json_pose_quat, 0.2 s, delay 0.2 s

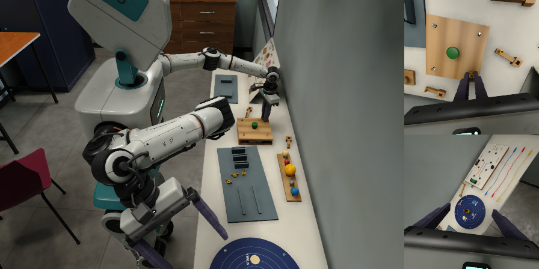R 311 -465 403, 55 -15 -82, -78 -42 -45, 128. L 579 441 60, 0 0 -100, -36 93 0, 15. Base. Camera 351 -745 986, -6 74 -67, 100 8 -1
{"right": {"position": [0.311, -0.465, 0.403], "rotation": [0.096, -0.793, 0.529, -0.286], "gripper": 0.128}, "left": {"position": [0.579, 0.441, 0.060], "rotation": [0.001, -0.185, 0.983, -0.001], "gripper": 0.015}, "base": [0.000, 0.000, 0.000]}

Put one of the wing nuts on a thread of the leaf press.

{"right": {"position": [0.312, -0.464, 0.403]}, "left": {"position": [0.579, 0.441, 0.057], "rotation": [0.001, -0.094, 0.996, -0.001], "gripper": 0.000}}
